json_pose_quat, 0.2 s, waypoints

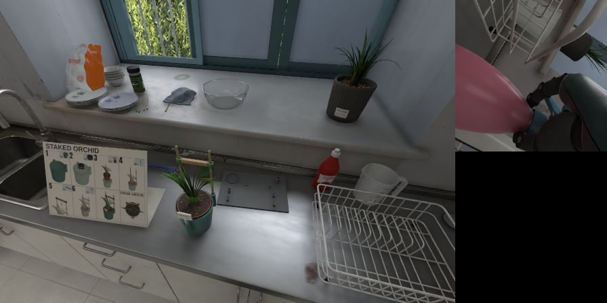R 496 -711 152, 77 -62 -14, 63 78 2, 52, tips 21 35 126, 26 76 126, 4 129 120, -10 40 66, -21 39 59. Base. Head 14 40. Camera 135 13 717, 74 18 -64, 24 -97 0
{"arm": {"position": [0.496, -0.711, 0.152], "rotation": [0.619, 0.257, 0.711, -0.212], "gripper": 0.052, "thumb": [0.021, 0.035, 0.126], "index": [0.026, 0.076, 0.126], "middle": [0.004, 0.129, 0.120], "ring": [-0.010, 0.040, 0.066], "little": [-0.021, 0.039, 0.059]}, "base": [0.000, 0.000, 0.000], "head": [0.237, 0.697]}

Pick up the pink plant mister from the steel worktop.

{"arm": {"position": [0.488, -0.711, 0.165], "rotation": [0.622, 0.252, 0.710, -0.213], "gripper": 0.036, "thumb": [0.021, 0.059, 0.117], "index": [0.022, 0.052, 0.121]}}
